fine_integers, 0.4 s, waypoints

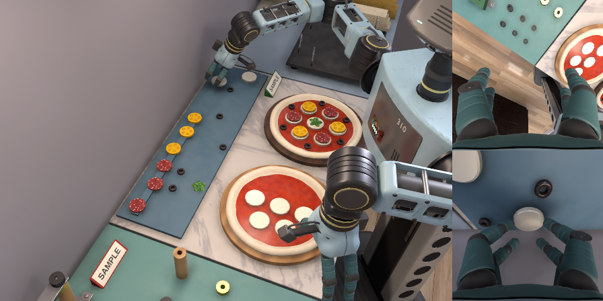R 436 -500 41, 35 -23 -91, 56 83 1, 43, tips 18 -28 131, 19 32 131, -19 22 130, -19 -22 130. L 417 316 267, 0 0 -100, 0 -100 0, 112, tips 19 66 131, 19 -66 131, -19 -66 131, -19 66 131. Base. Camera 676 659 964, -16 -66 -73, -98 22 2
43603,-50031,4060,7922,26003,-1677,4314,1813,-2771,13083,1857,3163,13091,-1857,2237,12976,-1857,-2237,12975,41746,31602,26661,-31412,-9,44,11170,1857,6611,13104,1857,-6613,13101,-1857,-6612,13102,-1857,6613,13101,0,0,0

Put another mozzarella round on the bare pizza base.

43559,-50037,5314,7932,26024,-1703,2814,1813,-2371,12983,1857,2463,12991,-1857,2337,12976,-1857,-2337,12975,41679,31648,26668,-31423,-9,21,11170,1857,6611,13104,1857,-6613,13101,-1857,-6612,13102,-1857,6613,13101,-2,5,-1
